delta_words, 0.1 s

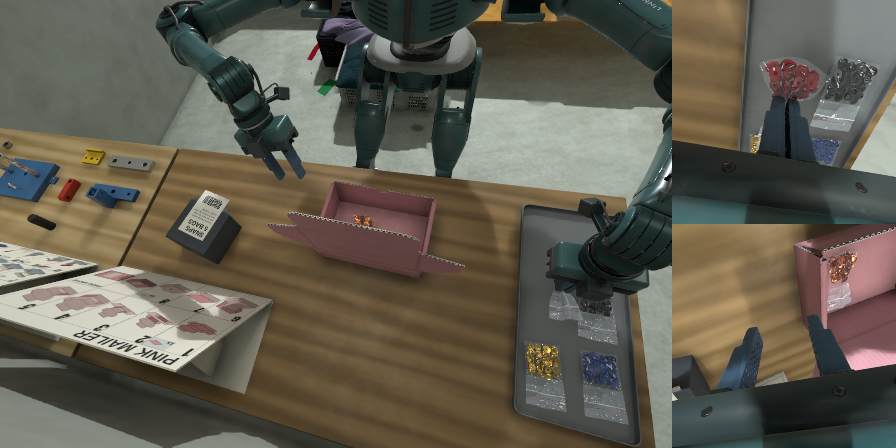R -187 556 388, 23 93 -29, 93 -30 -22, 44. L 309 615 141, 2 100 -3, 96 -2 -29, 2. Base. Camera 702, -14 90 42, 99 16 0

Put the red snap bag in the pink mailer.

R right 0 tipaway 0 L left 21 up 41 away 24 tipnear 2 tipleft 1 close 1 B500500500
